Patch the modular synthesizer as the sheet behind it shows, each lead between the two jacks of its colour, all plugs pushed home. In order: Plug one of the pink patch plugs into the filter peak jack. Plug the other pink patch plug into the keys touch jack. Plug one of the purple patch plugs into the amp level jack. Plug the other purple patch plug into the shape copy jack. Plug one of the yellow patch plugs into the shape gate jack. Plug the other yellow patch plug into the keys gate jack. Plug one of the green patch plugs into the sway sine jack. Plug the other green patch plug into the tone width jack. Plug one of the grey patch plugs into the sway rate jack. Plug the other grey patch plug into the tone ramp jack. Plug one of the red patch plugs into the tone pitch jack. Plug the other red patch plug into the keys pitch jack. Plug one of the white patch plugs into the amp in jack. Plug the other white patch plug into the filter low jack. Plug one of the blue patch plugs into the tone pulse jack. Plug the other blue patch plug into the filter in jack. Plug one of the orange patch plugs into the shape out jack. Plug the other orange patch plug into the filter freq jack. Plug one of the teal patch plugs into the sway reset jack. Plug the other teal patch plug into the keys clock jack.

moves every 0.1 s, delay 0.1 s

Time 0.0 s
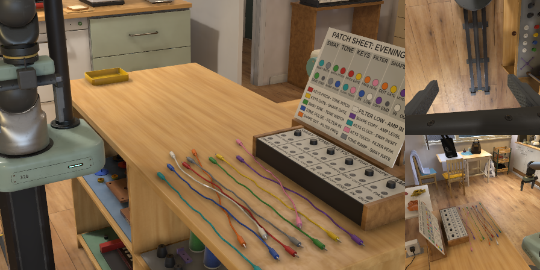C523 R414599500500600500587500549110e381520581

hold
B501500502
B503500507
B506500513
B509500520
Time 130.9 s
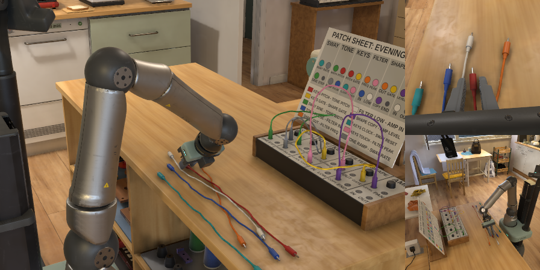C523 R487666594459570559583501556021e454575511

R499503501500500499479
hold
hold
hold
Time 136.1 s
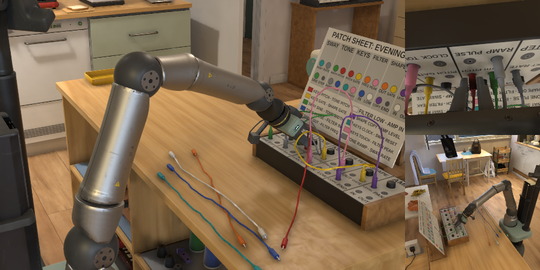C523 R570650594562571534451500587021e466580521

hold
R499498499
R495494497
R489487494
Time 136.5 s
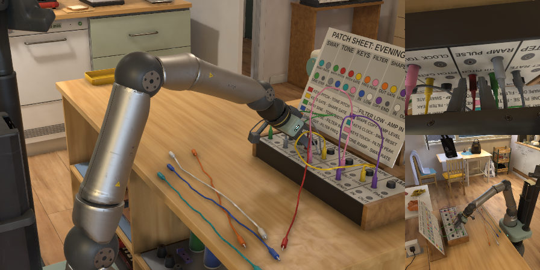C523 R569650594561572534452500587018e467580521

R480477490
R473470484
R468465474498499502500
R468467464494497505500
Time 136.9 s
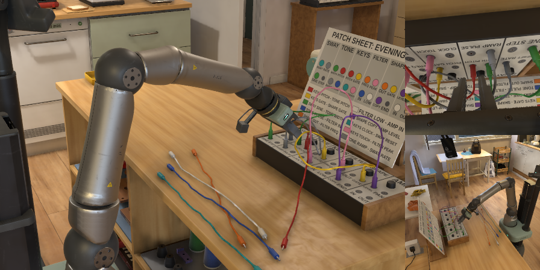C523 R560639588561572534451500587018e458576514

R478479459487494510500
R489495457480490516500
R497505458476488520500
R499509459475488520503
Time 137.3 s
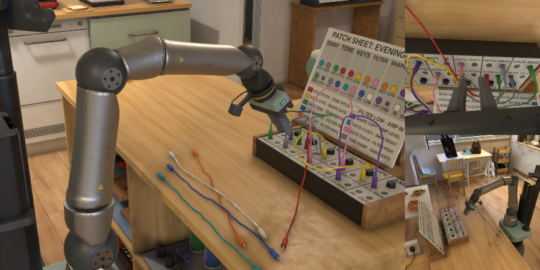C523 R552632570544587522441509580018e450574506

R500513460475488520500
R500513458476488520500
R500514458476488520500
R499514458475488520500
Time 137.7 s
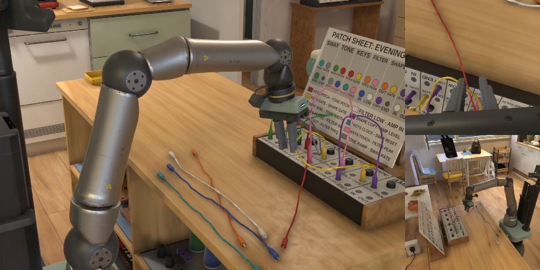C523 R551637552515599493424516563021e462577512

R498515457475488520500
R497516457475488520500
R496516457475488519500
R496518457476489519500
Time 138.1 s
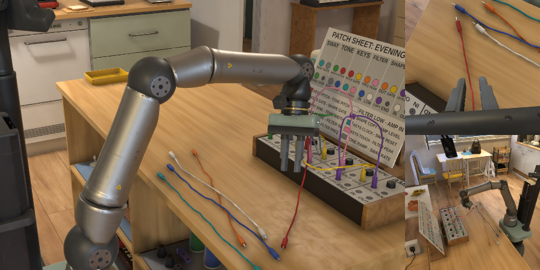C523 R550643534491590458410511542021e474581517

R495523457479490516500
R495528460483492513500e509505507
R495524471490495507500
R498519485496498503500
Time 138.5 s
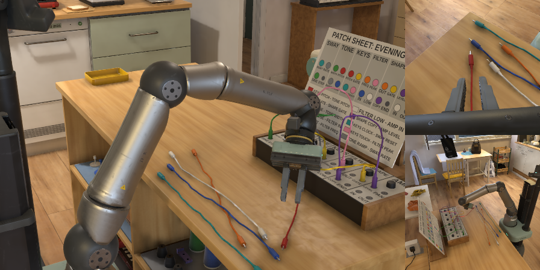C523 R548653516481572433404500528021e479585521

R498509493
R500504499
hold
hold
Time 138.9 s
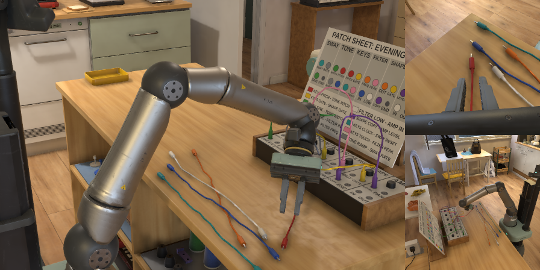C523 R547657514481570432404499527021e480585521

R499502497
R498504492
R496507485
R495510481500501500500
R494512479
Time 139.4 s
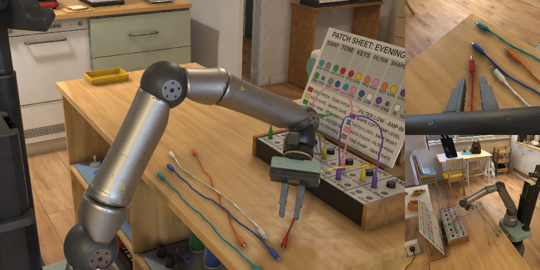C523 R546659510481570432404499527021e479584520

R494513481
R495512486
R497511491500501499500
R499509494
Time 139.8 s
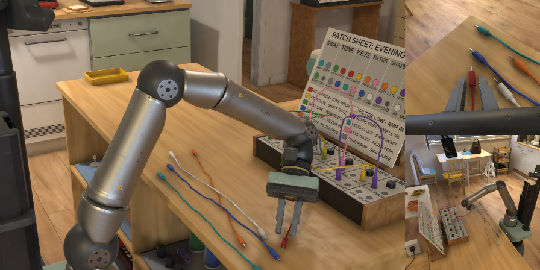C523 R544664502480570432404499528021e478583517

R500507497
R500504499
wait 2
R500502500501500500479
hold
